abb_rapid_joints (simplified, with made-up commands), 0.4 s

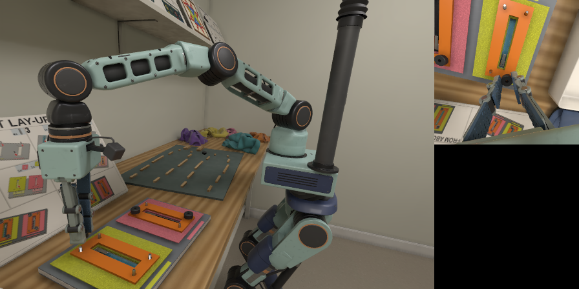R joints -48 63 22 46 -20 74 -142, 404 564 77, -1 0 -100, -44 90 0, 23. Torso joints 335. Base. Camera 47 845 359, 29 -93 -24, -95 -31 6
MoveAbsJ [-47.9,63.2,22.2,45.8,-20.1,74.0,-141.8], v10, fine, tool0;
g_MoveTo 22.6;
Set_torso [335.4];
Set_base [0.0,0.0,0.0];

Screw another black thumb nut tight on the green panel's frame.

MoveAbsJ [-48.0,64.5,22.9,45.7,-21.3,72.5,-146.6], v40, fine, tool0;
g_MoveTo 16.9;
